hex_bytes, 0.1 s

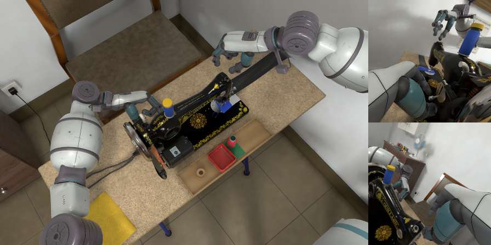R 101 807 553, -27 96 3, -88 -26 40, 15, tips 21 33 153, 23 84 155, 8 54 93. L -131 977 438, 59 63 -51, -71 11 -69, 12, tips 21 -35 153, 23 -81 154, 8 -54 93. Base. Camera 1800, -3 91 41, 100 3 0

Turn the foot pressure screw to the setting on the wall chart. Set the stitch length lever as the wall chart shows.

8097F383580F7ED7A3DE9800800800800800800800800800800800800800800800E61800800800800800800800800800800800800
